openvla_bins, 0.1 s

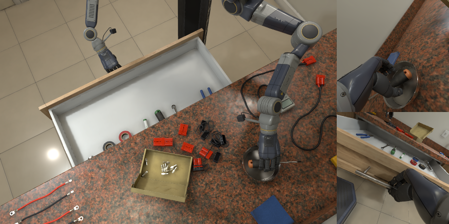R -256 -224 1549, 32 42 85, 43 73 -53, 0, tips 18 45 122, 29 53 126, 5 45 121, -12 46 121, -23 57 110. L 372 195 1156, 13 63 76, 11 -78 62, 54, tips 17 -8 125, 21 -77 126, 4 -77 125, -12 -77 121, -28 -80 109. Camera 2125, -3 -38 -93

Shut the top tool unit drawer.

134 137 124 126 127 128 0 128 128 128 128 128 128 128 128 128 128 128 128 128 128 128 126 114 120 128 128 128 163 128 126 128 128 128 128 128 128 128 128 128 128 128 128 128
